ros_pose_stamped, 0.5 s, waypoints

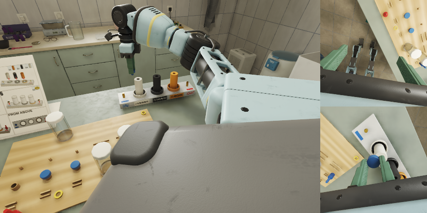R 466 -641 181, -1 1 -100, 28 -96 -1, 26. L 431 -34 318, 0 0 -100, 0 -100 0, 110. Base. Head -70 40. Camera 129 -80 502, 26 -72 -64, -94 -34 0
right_pose: {position: {x: 0.4665, y: -0.6408, z: 0.1811}, orientation: {x: -0.990, y: -0.143, z: 0.004, w: 0.004}}
right_gripper: {position: 0.0263}
left_pose: {position: {x: 0.4306, y: -0.0340, z: 0.3177}, orientation: {x: -1.000, y: 0.000, z: 0.000, w: 0.000}}
left_gripper: {position: 0.1100}
base: {forward: 0.0000, left: 0.0000, turn_left: 0.000}
head: {pan: -1.221, tilt: 0.695}

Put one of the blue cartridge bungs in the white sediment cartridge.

right_pose: {position: {x: 0.4613, y: -0.6586, z: 0.1737}, orientation: {x: -0.989, y: -0.146, z: 0.009, w: -0.001}}
right_gripper: {position: 0.0204}
left_pose: {position: {x: 0.4302, y: -0.0333, z: 0.3187}, orientation: {x: -1.000, y: 0.000, z: 0.000, w: 0.000}}
base: {forward: 0.0000, left: -0.0001, turn_left: 0.000}
head: {pan: -1.207, tilt: 0.696}
